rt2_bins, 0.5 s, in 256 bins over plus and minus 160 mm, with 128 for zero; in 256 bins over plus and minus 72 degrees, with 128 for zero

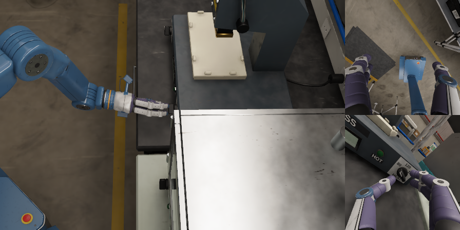R 689 -416 966, 63 -77 -13, -50 -52 69, 30, tips 0 -24 145, 12 23 146, -12 23 146. L 660 225 1114, 0 0 -100, 0 -100 0, 126, tips 0 75 145, 12 -74 147, -12 -74 147. Camera 166 -857 2000, 43 33 -84, 67 -74 5

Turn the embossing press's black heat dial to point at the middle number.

0 135 119 126 128 128 129 228 128 134 128 128 123 128 128 123 128 128 128 128 128 128 128 0 128 128 128 128 128 128 128 128 128
